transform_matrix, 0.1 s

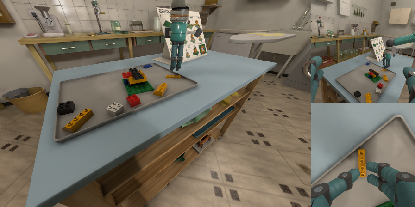R 416 -438 838, 0 -2 -100, -67 74 -1, 10, tips 0 -14 145, 12 13 147, -12 13 146. L 378 175 1136, 46 -89 -7, -89 -46 4, 126, tips 0 75 145, 12 -74 147, -12 -74 147. Base. Head -46 38. Camera 163 -62 982, 55 -57 -61, -72 -70 0
right matrix: -0.742 -0.670 -0.005 0.416 -0.670 0.742 -0.019 -0.438 0.016 -0.011 -1.000 0.838; gripper: 0.010; thumb: 0.000 -0.014 0.145; index: 0.012 0.013 0.147; middle: -0.012 0.013 0.146
left matrix: 0.071 -0.887 0.455 0.378 -0.039 -0.459 -0.888 0.175 0.997 0.045 -0.067 1.136; gripper: 0.126; thumb: 0.000 0.075 0.145; index: 0.012 -0.074 0.147; middle: -0.012 -0.074 0.147
base: 0.000 0.000 0.000
head: -0.801 0.662

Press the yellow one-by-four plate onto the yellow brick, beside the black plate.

right matrix: -0.742 -0.670 -0.005 0.416 -0.670 0.742 -0.019 -0.438 0.017 -0.011 -1.000 0.831; gripper: 0.001; thumb: 0.000 -0.009 0.145; index: 0.012 0.008 0.147; middle: -0.012 0.008 0.146
left matrix: 0.071 -0.887 0.455 0.378 -0.039 -0.459 -0.888 0.175 0.997 0.045 -0.067 1.135
